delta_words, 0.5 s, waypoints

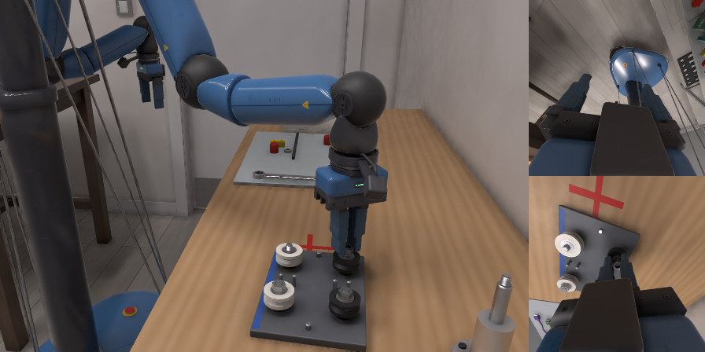R 126 364 607, 0 100 0, 94 0 33, 16. L -360 340 1441, 0 100 0, 58 0 -81, 94. Base. Camera 427, 0 38 92, 100 0 0

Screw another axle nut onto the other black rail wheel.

R right 4 cw 55 close 16 L right 0 B500500500
